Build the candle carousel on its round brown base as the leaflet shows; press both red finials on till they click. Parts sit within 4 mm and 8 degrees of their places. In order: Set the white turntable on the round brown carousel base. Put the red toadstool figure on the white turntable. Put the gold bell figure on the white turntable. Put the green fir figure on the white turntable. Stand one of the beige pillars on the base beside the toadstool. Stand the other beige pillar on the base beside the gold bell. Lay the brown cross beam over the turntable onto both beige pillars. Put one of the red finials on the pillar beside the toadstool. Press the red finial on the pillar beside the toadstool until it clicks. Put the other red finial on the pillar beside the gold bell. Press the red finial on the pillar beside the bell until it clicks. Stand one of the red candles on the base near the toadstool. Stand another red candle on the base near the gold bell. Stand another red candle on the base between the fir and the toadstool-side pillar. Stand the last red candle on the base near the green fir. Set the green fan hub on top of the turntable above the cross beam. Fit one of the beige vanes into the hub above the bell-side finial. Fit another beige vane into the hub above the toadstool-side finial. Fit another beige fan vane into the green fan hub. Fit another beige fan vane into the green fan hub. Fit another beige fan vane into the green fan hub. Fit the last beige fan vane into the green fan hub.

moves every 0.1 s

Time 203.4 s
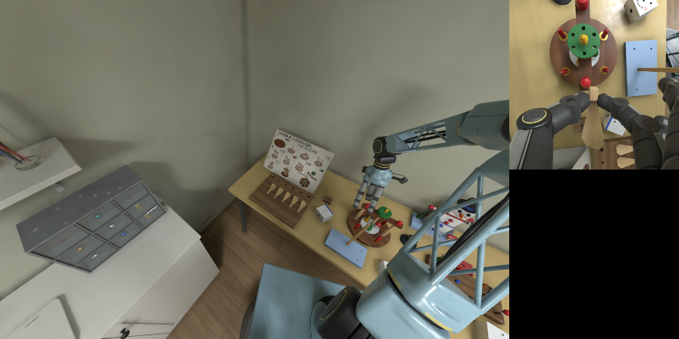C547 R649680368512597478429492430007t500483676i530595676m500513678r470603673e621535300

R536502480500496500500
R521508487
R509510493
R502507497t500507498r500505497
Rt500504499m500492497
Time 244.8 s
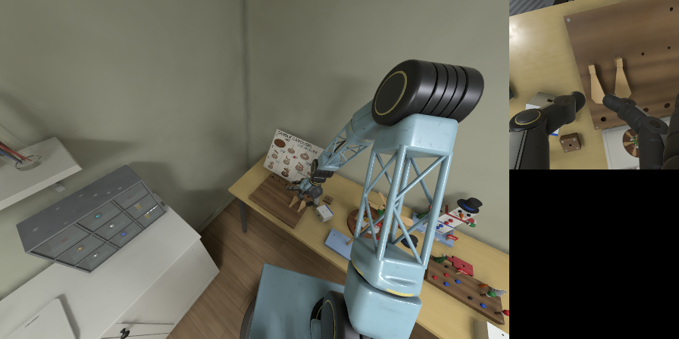C547 R572713383494600502436495577024t500475676i530619662m500523678r470625657e580539329

R454530518500474501500
R465532513500484500500
R479529507500493500500
R491522503
R498516500
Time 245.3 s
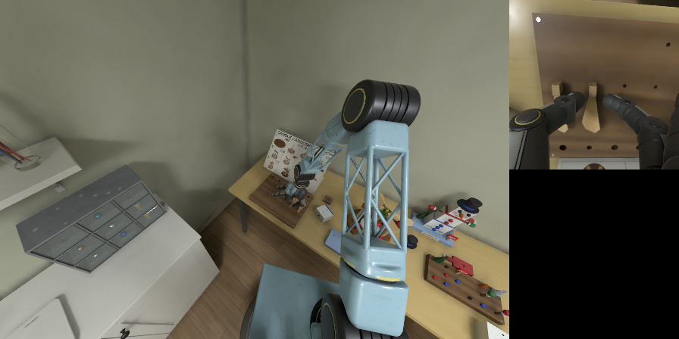C547 R559727388494600500422495562024t500475676i530619662m500523678r470625657e573552342

R500508500
hold
hold
hold
R501506500t500502500m500498500
R502510500t500505500m500495500
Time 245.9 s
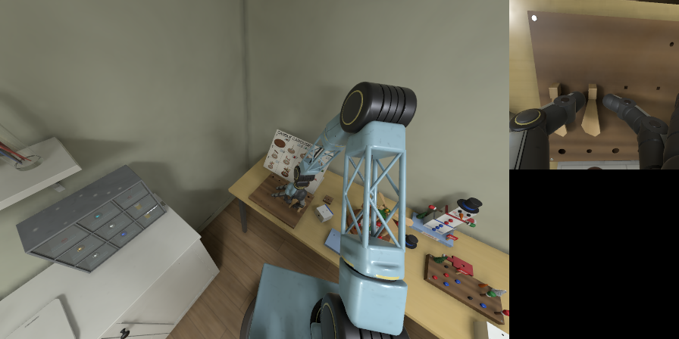C547 R559729388493600500422495562024t500476676i530619662m500522678r470625657e574554344

R502509500
R501503500t500505500m500495500
Rt500505500m500494500
Rt500505500
Rt500505500m500494500
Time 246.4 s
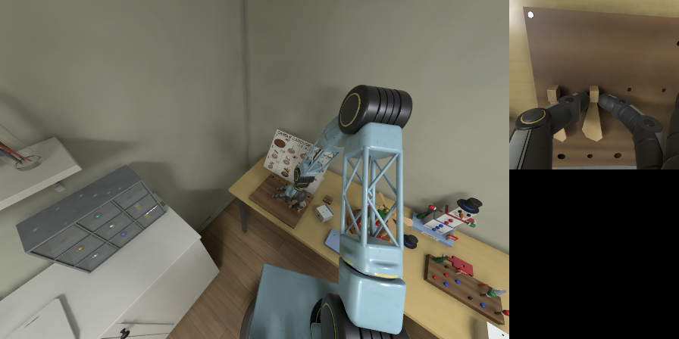C547 R559732388494600500422495562010t500482676i530619662m500515679r470625657e574555345

Rt500501500m500498499
Rt500503499i500504496m500493497r500497502
Rt500505497i500499500m500489495r500493506
Rt500503498i500497503m500493497r500493506
R500499500m500495498r500492506
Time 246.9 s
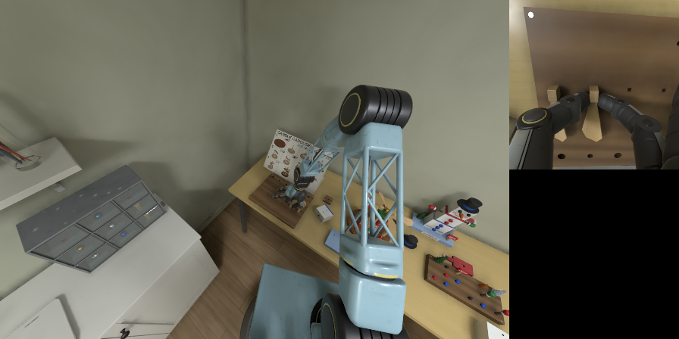C547 R559732388494600500422495562008t500483676i530615665m500514678r470620661e574555345

R500495500r500492506
R500490500r500493505
R500485500i500499500r500493505
R500485500
R500490500i500498501
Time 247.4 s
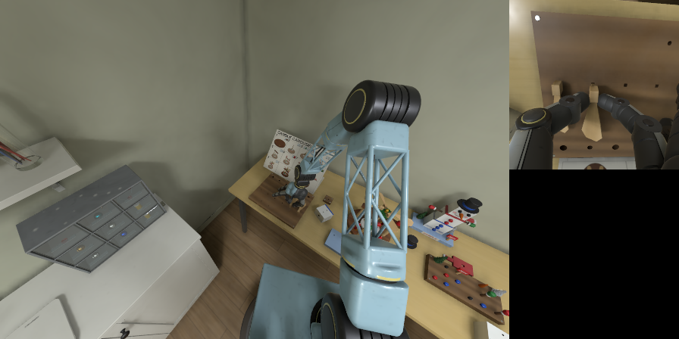C547 R559726388494600500422495562008t500482675i530614666m500514678r470609669e574551342

Ri500495503
R500500500i500494504
hold
R500498500
R502492499
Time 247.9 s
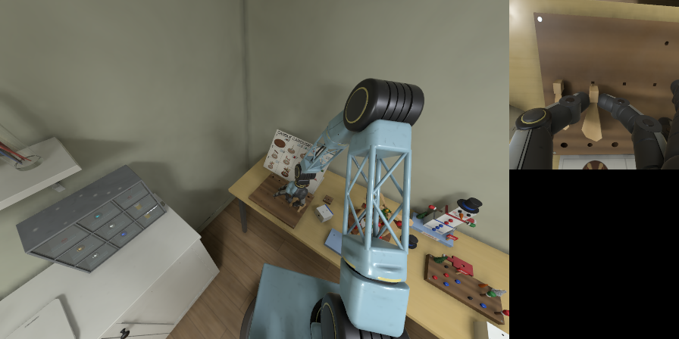C547 R559725388493600500422495562008t500482675i530608669m500514678r470608670e574550342

R505483498
R516470496500501500500
R528460493500503500500
R541456489501505500500i500499500
R549457486501507500500t500504499i500497501m500494498r500498501
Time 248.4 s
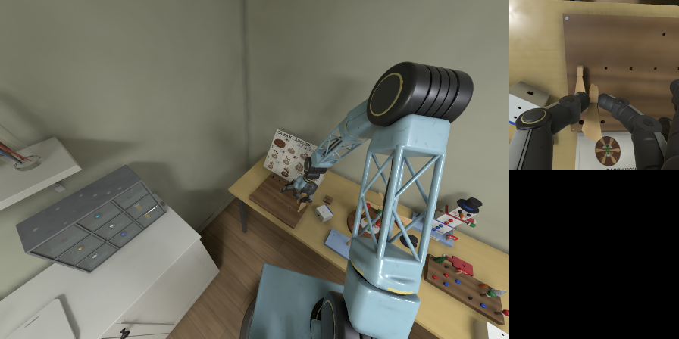C547 R570709385494600501424494565008t500483675i530607670m500514678r470608670e581539329

R554462485500509500500t500505498i500495503m500492497r500497502
R558467484500510500500i500493504m500491496r500495503
R560472483500511500500t500506498m500490496r500494503
R561475483500511500500t500507498i500493504m500489496
R562477483500511500500i500495503r500495502
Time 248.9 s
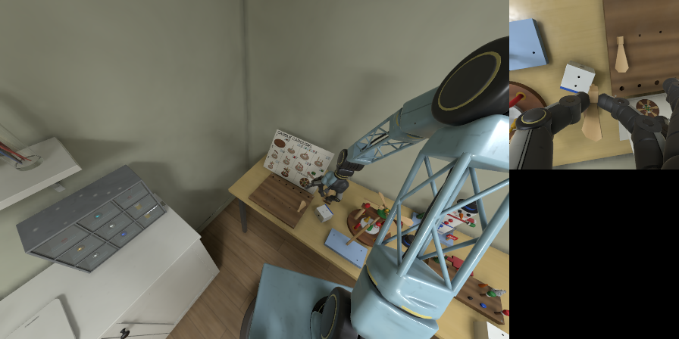C547 R600692377494600504437493578007t500483675i530600674m500513678r470601673e594528310

R562478484500510499500i500495502r500495502
R563479482500510499500t500504498m500493497r500495502
R563480482501511499500i500501499m500494498r500499501
R563481483501511499500t500502499i500506497m500496498r500504498
R563482483500510499500i500509496r500507497
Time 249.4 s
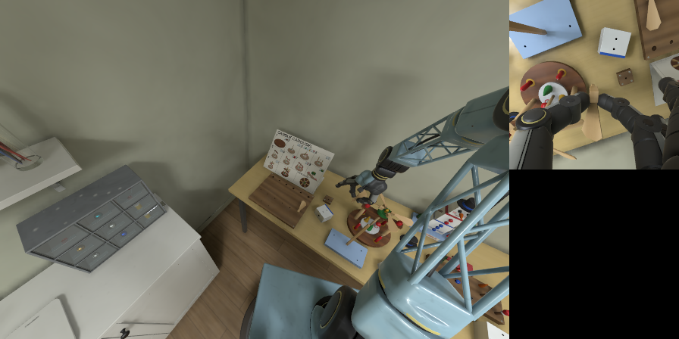C547 R630682369495600506452492587008t500483675i530596676m500514678r470597675e603524296

R563484483500510499500t500503499i500508496r500507496
R564487482500510499500i500506497r500506497
R563493483500508499500
R558499485500506500500e522510498
R545509489i500502499m500494498r500501499
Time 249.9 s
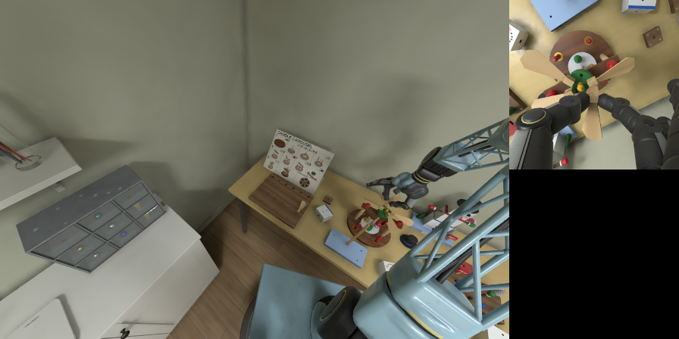C547 R666676359497600507468492594008t500483675i530605671m500514678r470606671e614527291

R529516494501501499500m500495498
R513518498t500504499i500501500m500494498
R503515501t500503499
R500508501i500499500m500495498r500499500
Ri500501499r500500501
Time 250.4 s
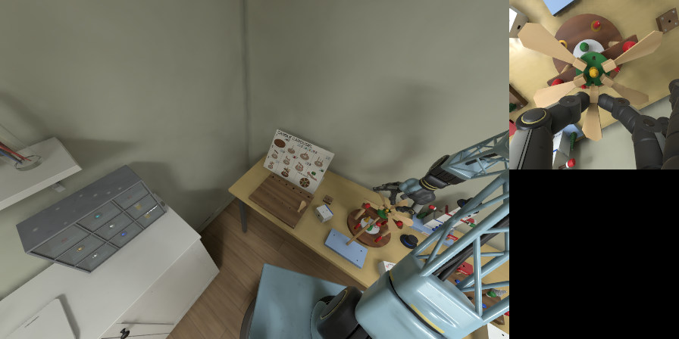C547 R674683358497600508469491595008t500483675i530607671m500514678r470606670e620531293

Ri500501499r500501500
R499500500i500501499
hold
hold
R499502501498501499500
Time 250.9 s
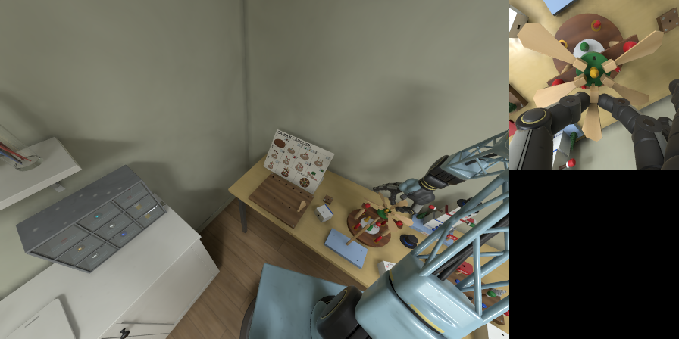C547 R674683358498600508469491595008t500483675i530607670m500514678r470607670e620531293

R498504502
R498506503498500499500
R500507500
R500508500
R500508500
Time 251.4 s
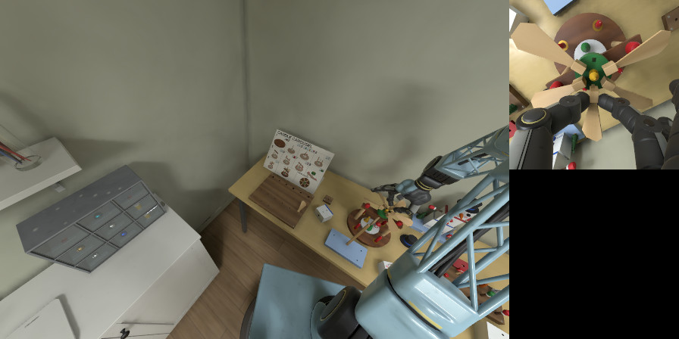C547 R673686358499600505469494595008t500483675i530607670m500514678r470607670e620533297

R500507500
R500506500
R500504500
hold
hold
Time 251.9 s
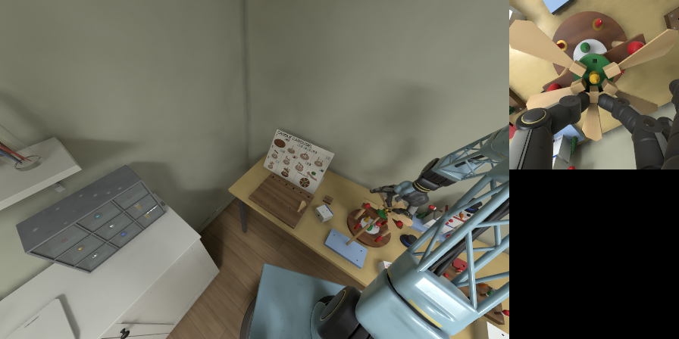C547 R674689359499600505469494595008t500483675i530607670m500514678r470607670e621534298

hold
Rt500501499m500498499
Rt500501500m500499500
R500499500t500499500m500501500
Rt500499500
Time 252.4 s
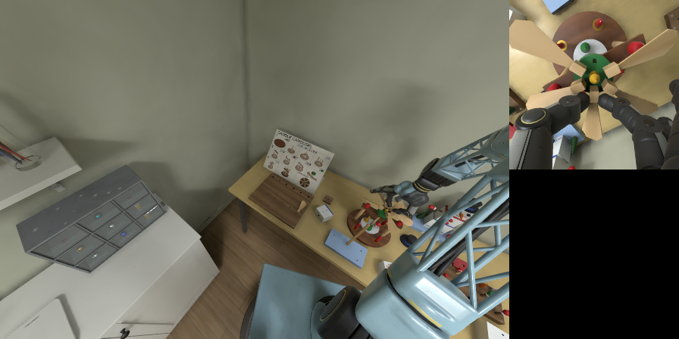C547 R674689359499600506469494595010t500482676i530607670m500515678r470607670e621534298

Rt500499500m500501500
Rt500498500m500501500
Rt500498500m500502500
hold
Ri500506496m500502500r500506496
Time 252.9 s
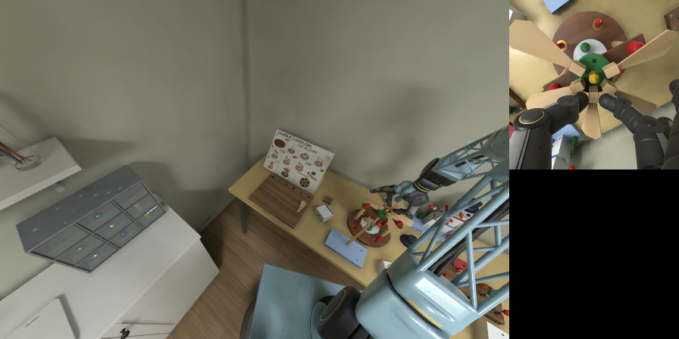C547 R674689359499600506469494595014t500480676i530607670m500517678r470607670e621534298

Ri500511492r500511492
R500497500i500512491r500514490
R500493499i500510493r500512491
R500488499r500508494
R500485500i500505497
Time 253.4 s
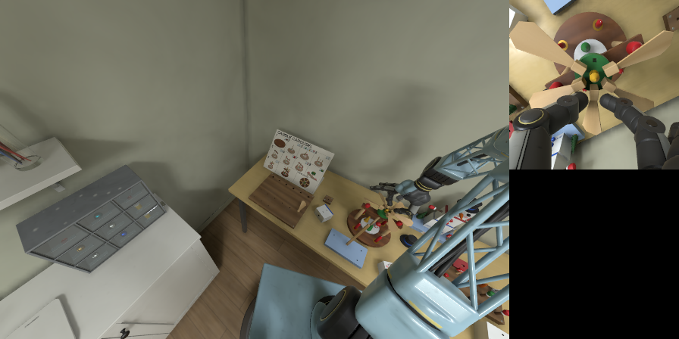C547 R674686358499600506469494595015t500480676i530621660m500518678r470623659e620533297

R500486501i500504497r500502498
hold
hold
Rr500503497
hold
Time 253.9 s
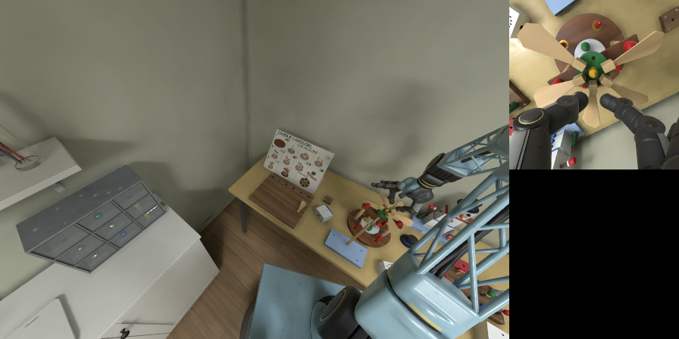C547 R674683359499600506469494595015t500480676i530625657m500518678r470622659e618531295

R499496499t500496500m500504500
R499489499
R493484500500499500500
R483484502
R468491505500498500500t500499500
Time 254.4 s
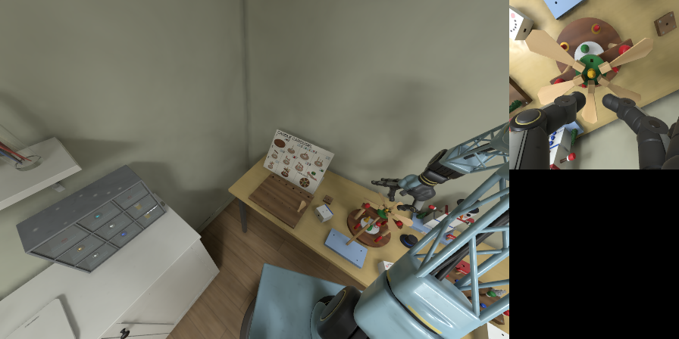C547 R670677359499600506468494595023t500476676i530625657m500522678r470622659e615528293

R453500509500495500500
R443510512500493501500
R440517513500491501500
R440521513499490501500
R440523513499489501500
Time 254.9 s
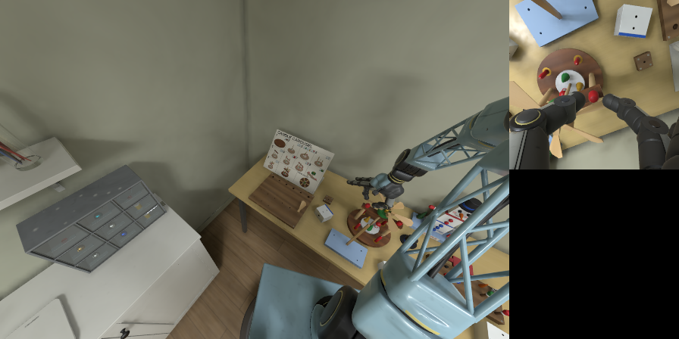C547 R642683364498600505456494590023t500476676i530625657m500522678r470622659e605525297

R440525513500489501500
R441525512500489501500
R441525512500489502500
R441525513499489502500
R442525513499489501500
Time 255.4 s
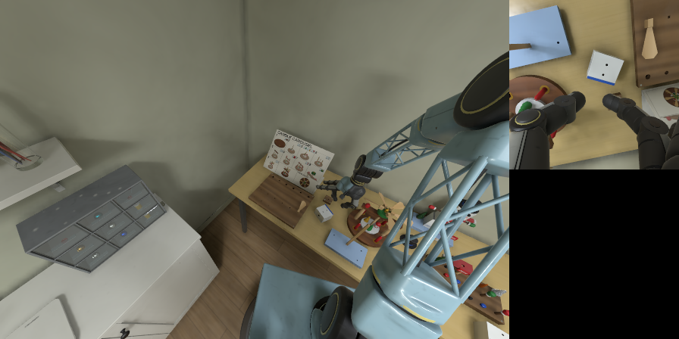C547 R611696371495600503439495579023t500476676i530625657m500522678r470622659e598529309

R441524513500489501500
R440525512500489501500
R442526512500489501500
R446531512500490501500
R452538510500493501500
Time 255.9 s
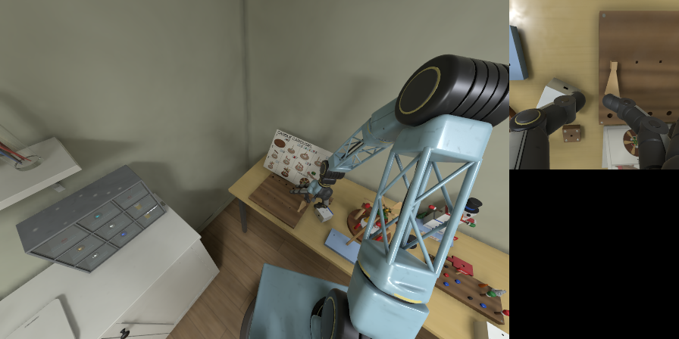C547 R581710377494600501425495566023t500476676i530625657m500522678r470622659e587537325

R464540507500496501500
R479537504500497501500
R491529501
R498520500
R499511500
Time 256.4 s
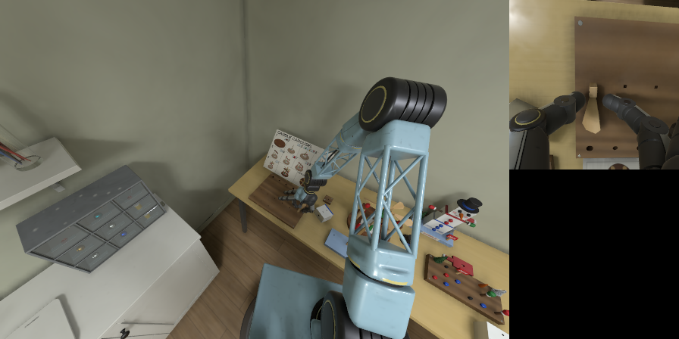C547 R570728379493600500422495562023t500476676i530625657m500522678r470622659e582550339

hold
hold
R500500499
hold
hold
R501505500t500501500m500498500r500502498
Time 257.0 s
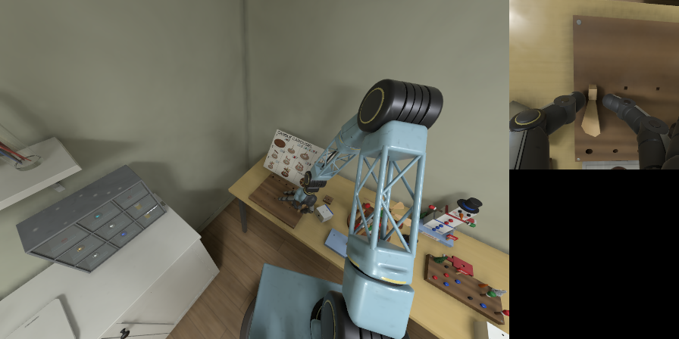C547 R570729379493600500422494562023t500476676i530625657m500522678r470622659e582551340

R502510501500501499500t500505500m500495500
R501509501
Rm500495500r500503497
Rt500505500m500494500
R501500500t500505500
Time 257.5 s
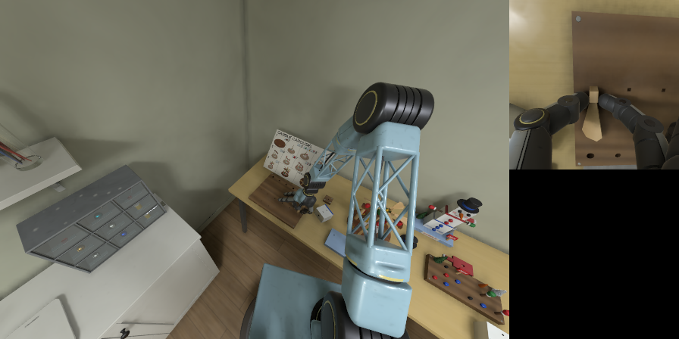C547 R570732379494600500422495563011t500481676i530625657m500515678r470621660e581553342

Rm500494500
Rt500501500m500497499
Rt500503499i500498501m500493497r500502498
Rt500506497i500494505m500489495r500498501
R500495500t500507497i500492507m500488495r500494505
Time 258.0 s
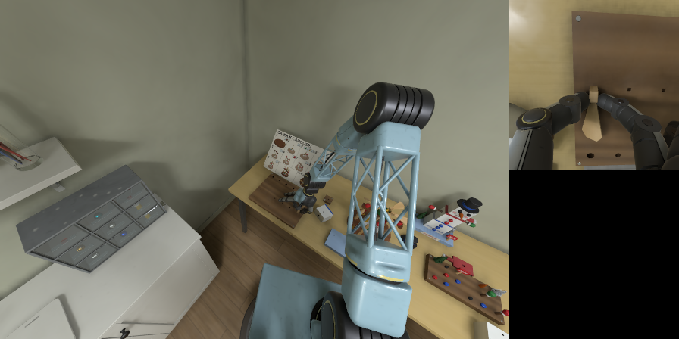C547 R570732379494600500422495563008t500482676i530622659m500513678r470619662e581553342

R500490500t500508497i500492506m500487495r500493505
R500485500i500492506r500495504
R500485500i500492506r500495503
R501490500i500492505r500494504
R501496500i500492505m500488495
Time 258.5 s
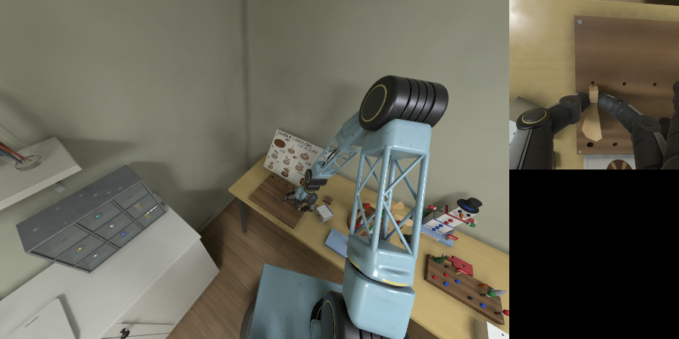C547 R570725379494600500422495563007t500483676i530609669m500513678r470608670e581548338

Ri500492505r500494503
Ri500492505
R500499500
R501492500r500495503
R503484499500502500500r500494503
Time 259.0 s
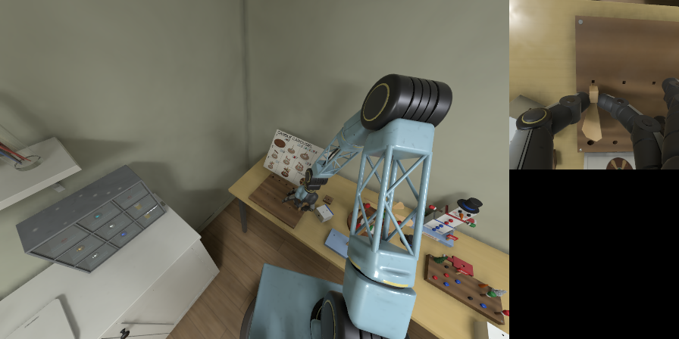C547 R571723379494600500422495563007t500483676i530600675m500513678r470601673e582547337

R512471496500509500500
R520462494500517500500
R526463493500526500500r500497501e498472469
R526469492500533500500
R523475493500536500500
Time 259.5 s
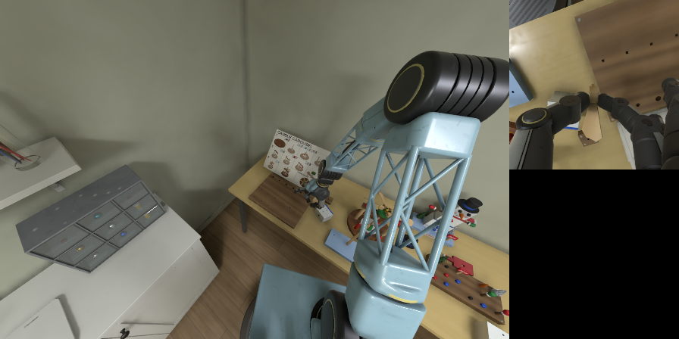C547 R582706376495600504456494590007t500483676i530600675m500513678r470595676e582534323

R522477493500537500500
R523479493500537499500
R523481494499537499500
R523482493499537499500
R525483493500537499500
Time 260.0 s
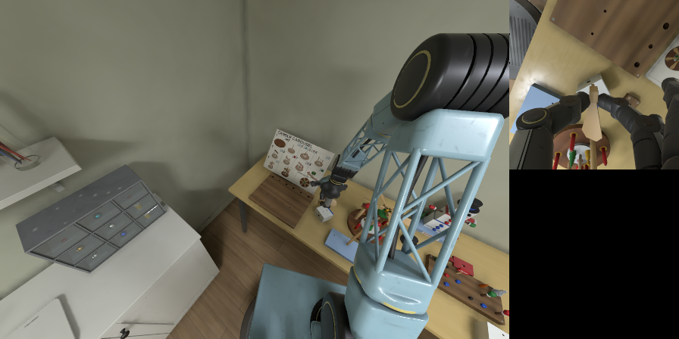C547 R592696373498600506516495599007t500483676i530600675m500513678r470595676e575527315

R525484492500537499500
R526485492500537499500
R526486492499536499500
R527487492499536499500
R527487493500537499500
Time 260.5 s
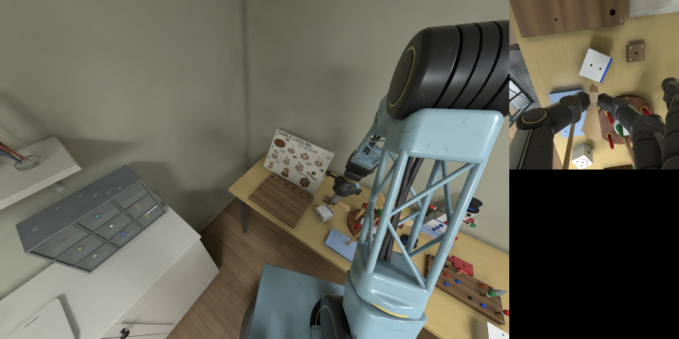C547 R608688369503600505579494561007t500483676i530600675m500513678r470595676e569524311

R527488493500537499500
R527488492499537499500
R528489493499537499500
R528490493499537499500
R528491492499537499500
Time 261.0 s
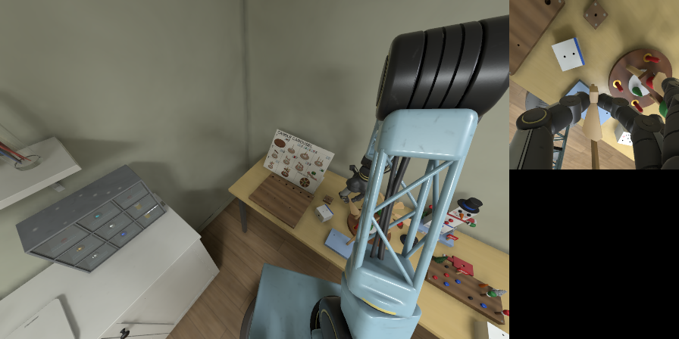C547 R622682365506600501600494497007t500483676i530600675m500513678r470595676e564524313

R529491492499536499500
R529492492499536499500e491510515
R529492492499537499500e492511517
R529493492499537499500
R530493491499536499500
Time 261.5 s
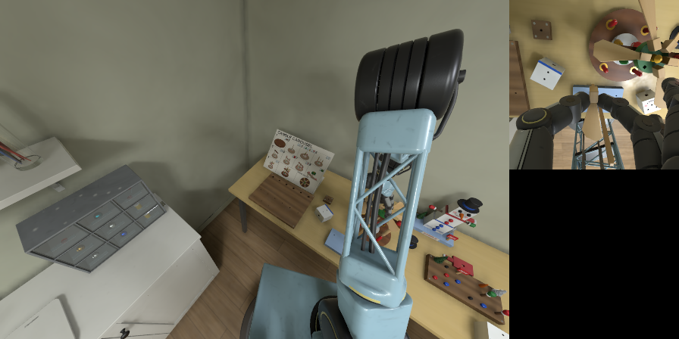C547 R638677360505600496575493435007t500483676i530600675m500513678r470595676e561529320

R532494491499536500500
R537496490499535500500
R541500488499531500500
R536507488500521500500
R526514490500512499500
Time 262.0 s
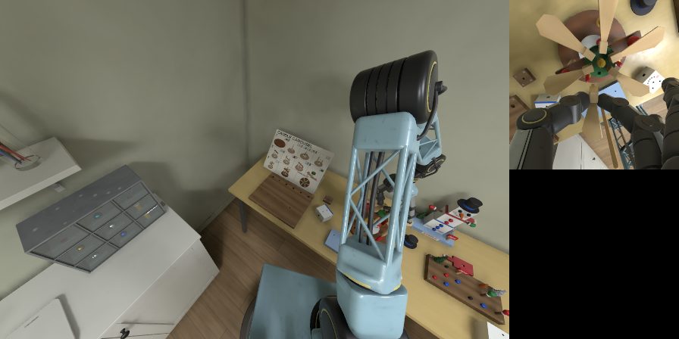C547 R656678355501600493533493406007t500483676i530600675m500513678r470595676e567538330

R514516494500505499500
R504514498
R500508499
hold
hold
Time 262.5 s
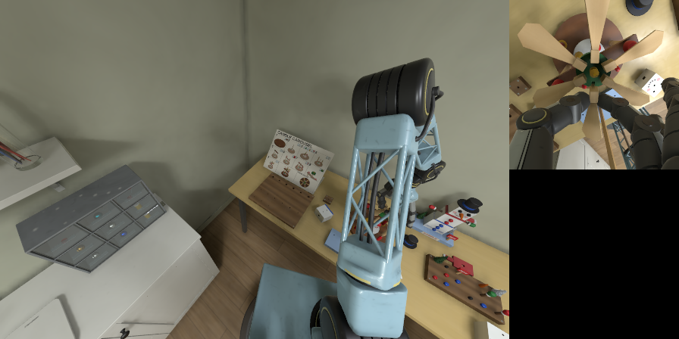C547 R658683354502600493530493405007t500483676i530600675m500513678r470595676e571541333

R501501500501500500500
R502503499502500501500
R501505499
R500507499
R499508500500499500500
